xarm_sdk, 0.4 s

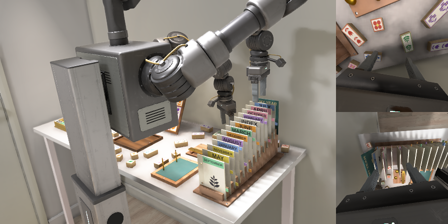R 500 -206 1090, -1 0 -100, -94 -34 0, 76. L 578 44 880, 5 -1 -100, 34 94 1, 76. Base. Camera -401 -918 1452, 52 78 -33, 81 -58 -11
right.set_servo_cartesian([499.7, -205.7, 1090.3, 179.8, 0.3, -69.9])
right.set_gripper_position(587)
left.set_servo_cartesian([578.2, 43.7, 879.9, 179.6, 3.1, 160.3])
left.set_gripper_position(587)
base.move(0.0, 0.0, 0.0)

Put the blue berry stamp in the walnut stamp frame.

right.set_servo_cartesian([499.3, -210.8, 1083.5, 179.7, 0.2, -69.8])
left.set_servo_cartesian([604.8, -24.6, 864.5, 179.7, 5.6, 166.7])
base.move(0.1, 0.0, 0.0)
